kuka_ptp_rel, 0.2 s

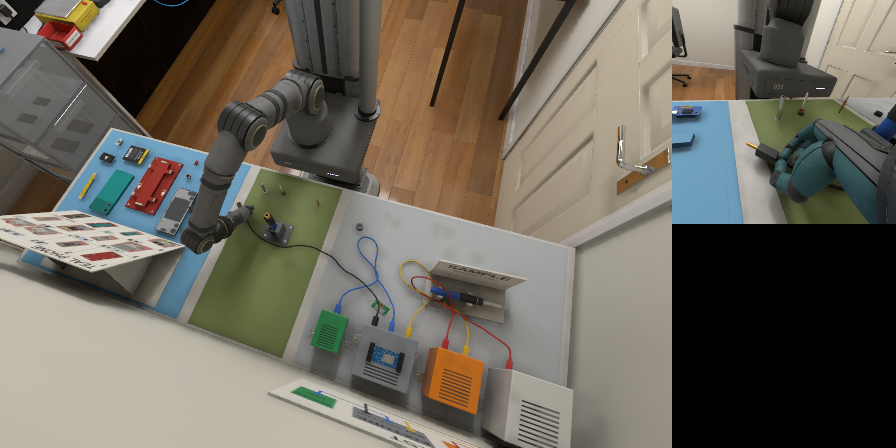R joints 7 55 -13 79 6 93 -143, 374 -124 4, -37 -35 -86, -68 73 0, 0, tips 15 33 90, 16 46 91, 5 36 57. Torso joints 502. Base. Camera 661 340 900, -34 -17 -92, -31 95 -7

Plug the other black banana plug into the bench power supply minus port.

PTP_REL {A1 -0.04, A2 -2.09, A3 -0.08, A4 0.62, A5 -0.41, A6 1.43, A7 0.01}
GRIP(0.3)
SET_middle({middle_x 0.2, middle_y 0.0, middle_z -1.4})
